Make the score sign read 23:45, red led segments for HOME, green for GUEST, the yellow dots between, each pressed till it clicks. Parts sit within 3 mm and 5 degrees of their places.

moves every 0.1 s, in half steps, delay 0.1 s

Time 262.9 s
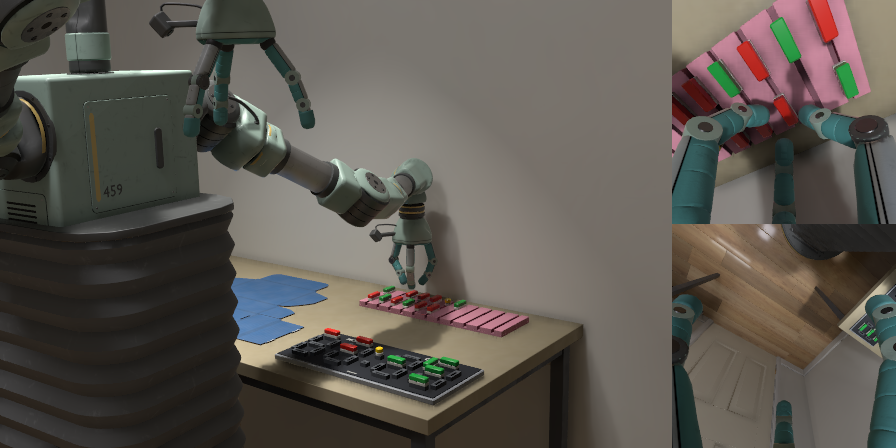C511 R472518508500600500557500582142t500418647i571541647m429541647e425481459 L537631722500600500423500564030t500523647i520488647m480489646e507570659

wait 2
L499514499
L500530497
L500538497
L500532497
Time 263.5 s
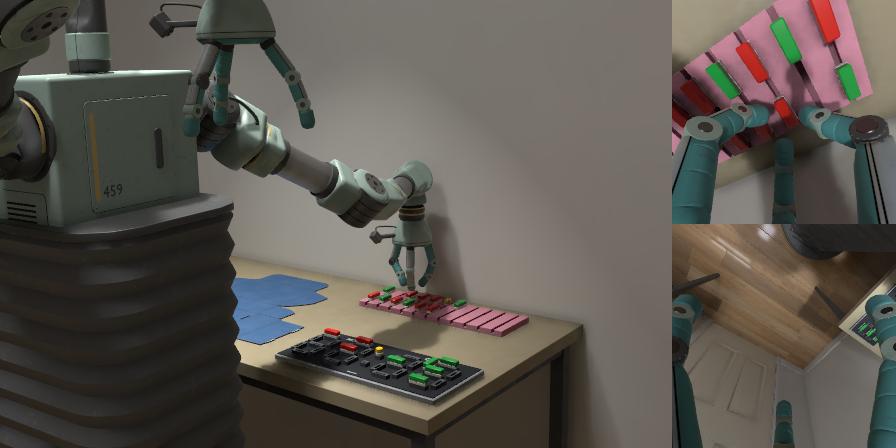C511 R472518508500600500557500582142t500418647i571541647m429541647e425481459 L537633722499600500423500564030t500523647i520488647m480489646e506570659

hold
hold
hold
hold
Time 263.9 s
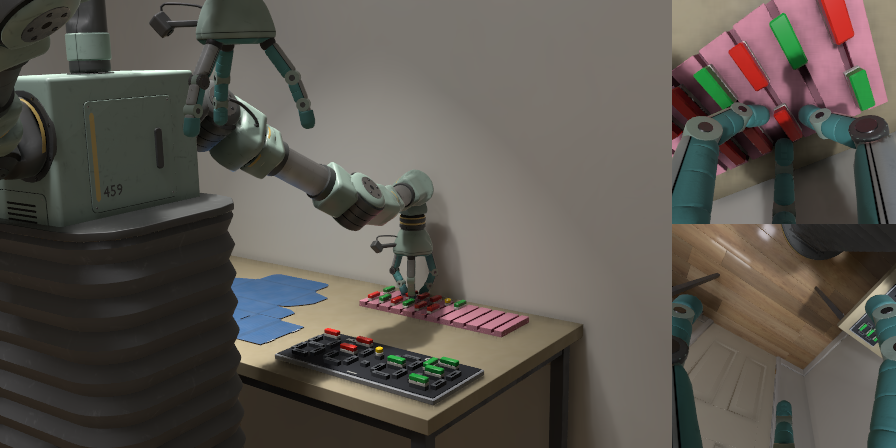C511 R472518508500600500557500582142t500418647i571541647m429541647e425481459 L538637722499600500423500564030t500523647i520488647m480489646e505572660

Lt500495500i496502500m503502500
Li495503500m504502500
Lt500495500
Lt500495500i495503500m504502500
Lt500495500i495503500m504502500
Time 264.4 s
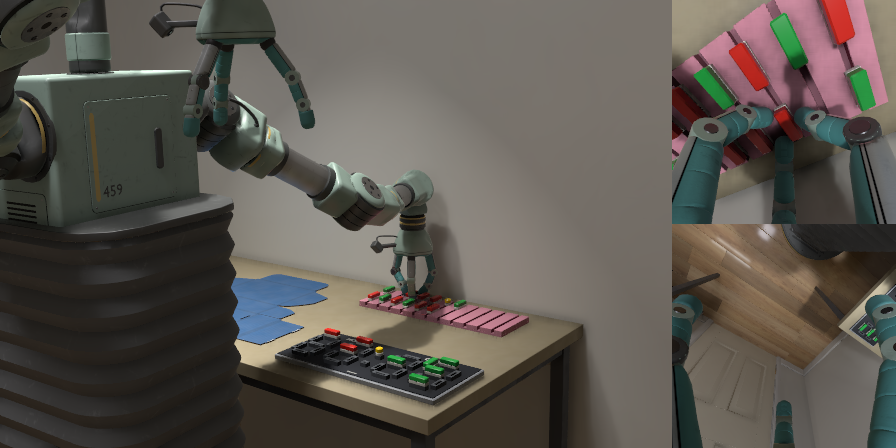C511 R472518508500600500557500582142t500418647i571541647m429541647e425481459 L538637722500600500423500564022t500519647i516490647m483490646e505572660

Lt500499500i495503500m504502500
Li500501499m504503500
L497498500m505503500
Lm505503499
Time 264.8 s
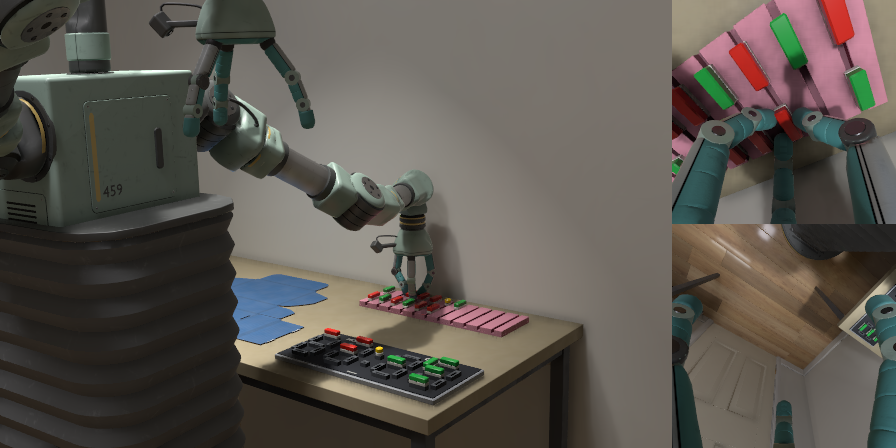C511 R472518508500600500557500582142t500418647i571541647m429541647e425481459 L538637722500600500423500564017t500518647i513492648m486491647e505572660

Lm505504499
Lm505504499
Lm505504499
Lm506505499
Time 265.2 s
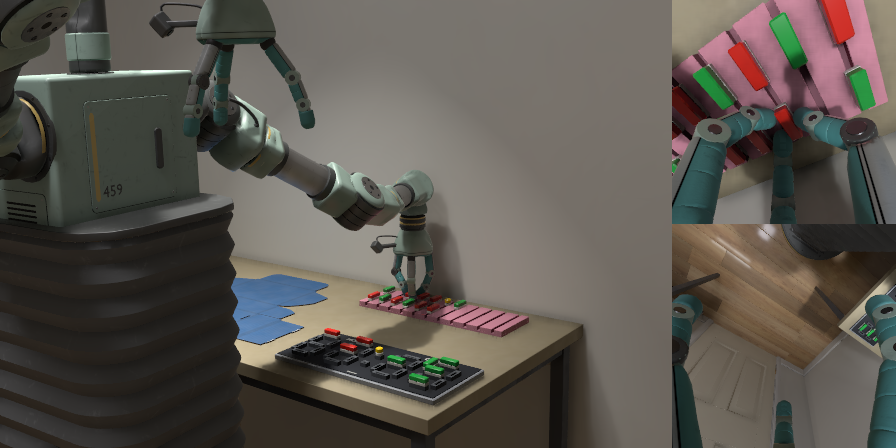C511 R472518508500600500557500582142t500418647i571541647m429541647e425481459 L538637722500600500423500564015t500518647i514492646m490493648e505572660

Lm506505499
Lt500483492i482510489m519513486
Lt500469480i467519472m534521466
Lt500460469i461523457m540526447
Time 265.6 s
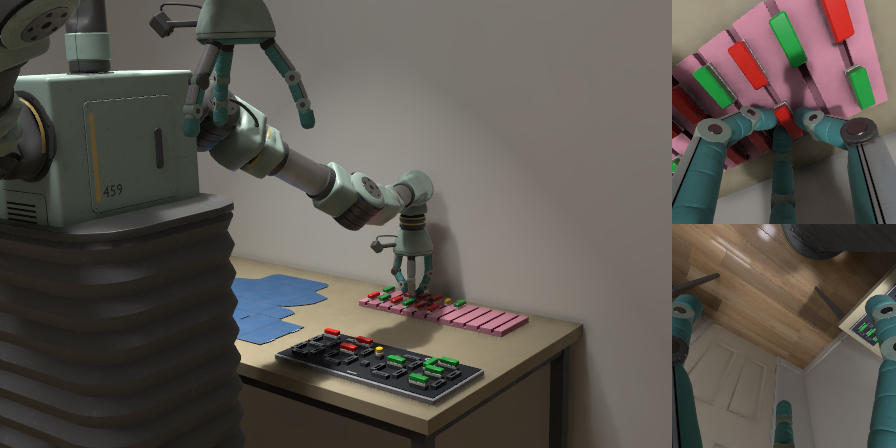C511 R472518508500600500557500582142t500418647i571541647m429541647e425481459 L538637722500600500423500564010t500518647i511493645m494494648e505572660

L496502499i465522461m536526453
L496506499t500463472m536526453
hold
L499498499
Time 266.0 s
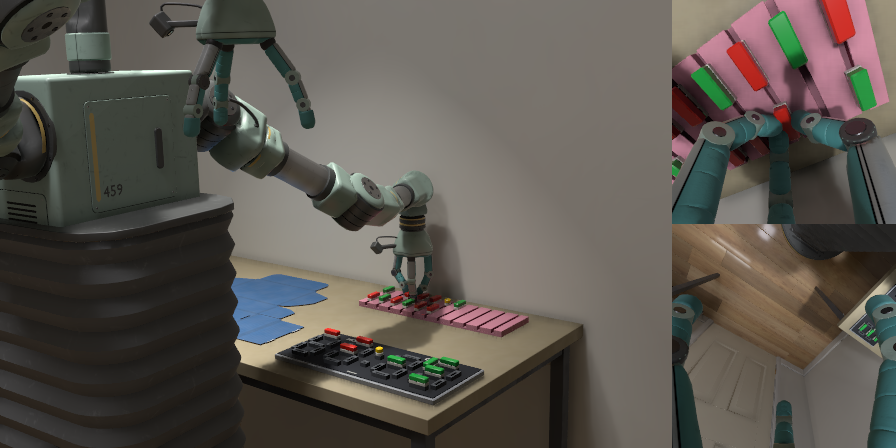C511 R472518508500600500557500582142t500418647i571541647m429541647e425481459 L538638722500600500423500564005t500515645i507494643m498493645e504572660

L499488499
L499476499
L497460500
L496450499
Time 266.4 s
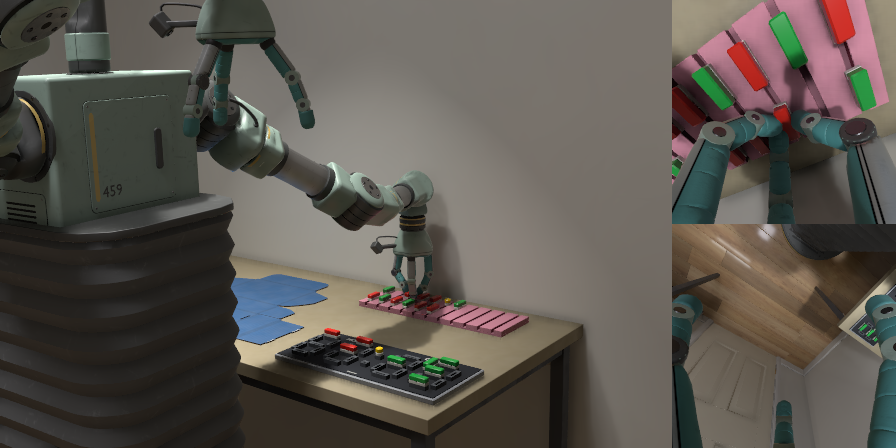C511 R472518508500600500557500582142t500418647i571541647m429541647e426481459 L538637722499600500423500564005t500515645i507494643m498493645e505572660

L496458499
L497474497
hold
hold
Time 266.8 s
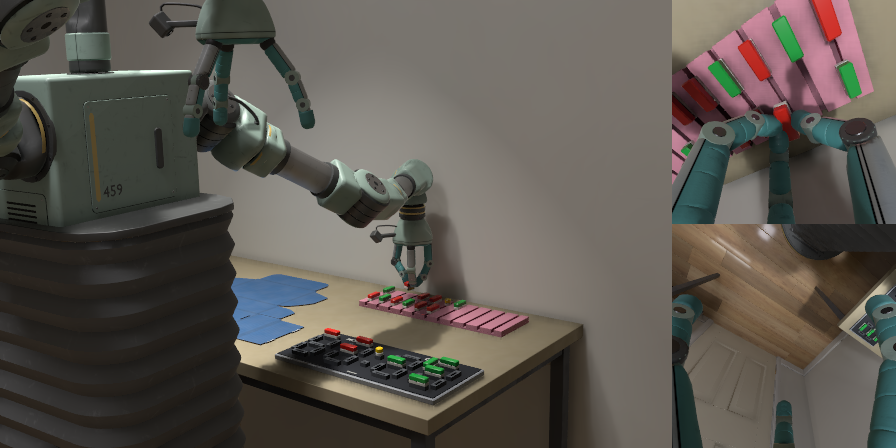C511 R471518508500600500557500582142t500418647i571541647m429541647e425481459 L538631722500600500423500564005t500515645i507494643m498493645e507570658

hold
hold
L487484484
L478472466
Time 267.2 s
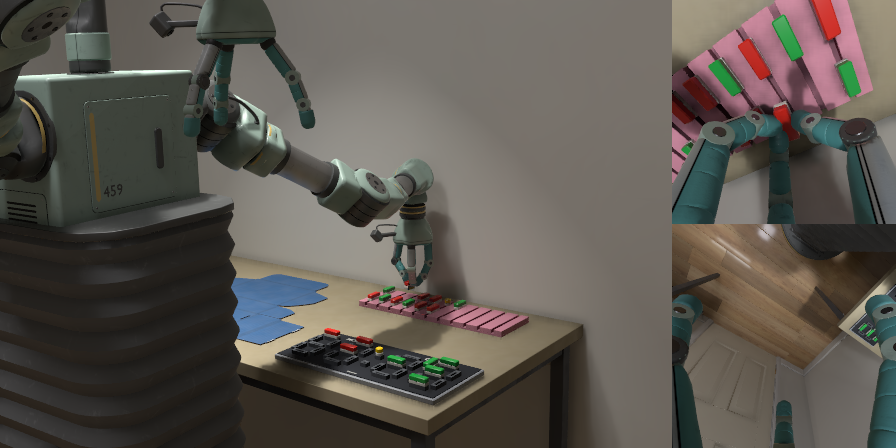C511 R472518508500600500557500582142t500418647i571541647m429541647e425481459 L538631722500600500423500564005t500515645i507494643m498493645e507570658

L459468430500498500500
L444472401500496500500
L430484375
L422490364500494500500
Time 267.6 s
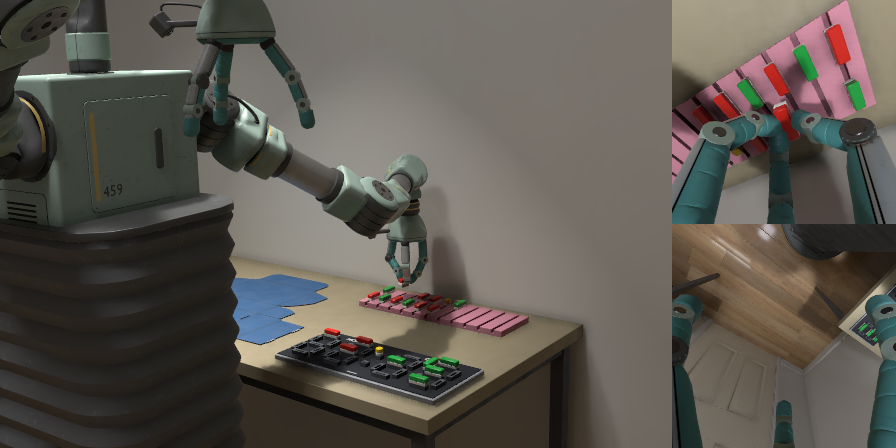C511 R472518508500600500557500582142t500418647i571541647m429541647e425481459 L533627713500600500422500563005t500515645i507494643m498493645e511573646

L419496361
L417498359499494501500
L417498359
L417498359499494501500
